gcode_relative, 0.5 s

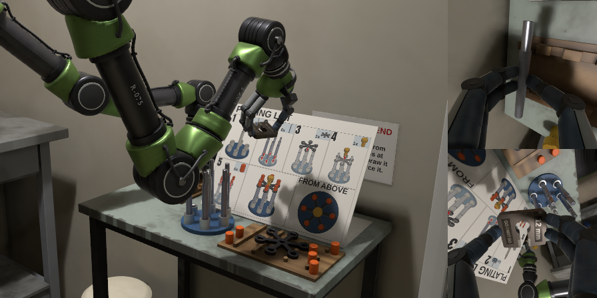R 530 -282 1103, 9 30 -95, -92 39 4, 57, tips 0 -37 145, 12 38 146, -12 38 147. L 717 30 897, 47 0 -88, -88 -4 -47, 8, tips 0 13 144, 12 -12 147, -12 -12 146. Camera -467 -916 1389, 77 58 -28, 61 -80 3

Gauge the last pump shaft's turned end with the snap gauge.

T1 G91 G1 X-0.3 Y0.2 Z0.4 A0.0 B0.0 C0.0 S42.3
T2 G91 G1 X-86.6 Y-17.2 Z63.3 A-28.0 B-5.9 C2.0 S0.0
